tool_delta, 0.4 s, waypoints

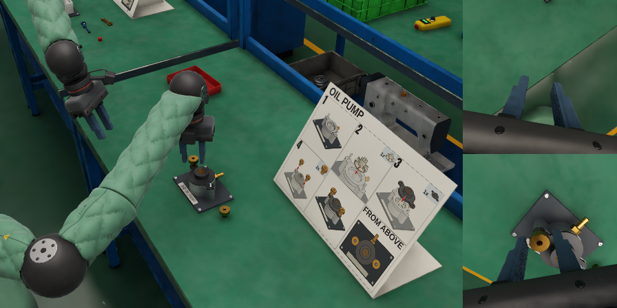R -109 891 1080, 0 100 0, 99 0 -11, 35. L -337 830 1121, 32 94 -10, -31 0 -95, 32. Camera 966, -1 63 78, 100 1 0

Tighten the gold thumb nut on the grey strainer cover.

R500500500500500391500 L500500500
